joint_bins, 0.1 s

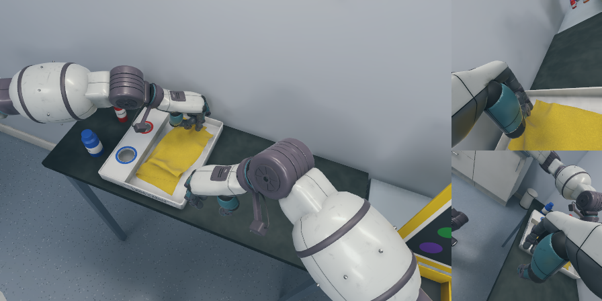R joints 118 60 -70 125 112 -70 -30, 556 -120 132, 1 0 -100, -6 100 0, 37, tips 21 29 153, 30 87 154, 6 87 154. L joints 115 48 -79 109 67 -45 17, 793 49 58, 20 -15 -97, -65 72 -25, 0, tips 30 -54 100, 27 -55 152, 8 -55 93. Torso joints 274. Base. Camera 314 -240 777, 51 20 -84, 43 -90 4

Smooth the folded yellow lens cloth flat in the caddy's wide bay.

128 128 128 128 128 128 128 79 128 128 128 128 128 128 128 128 128 130 133 126 137 129 131 125 0 128 128 128 128 127 129 128 128 128 128 128 128 128
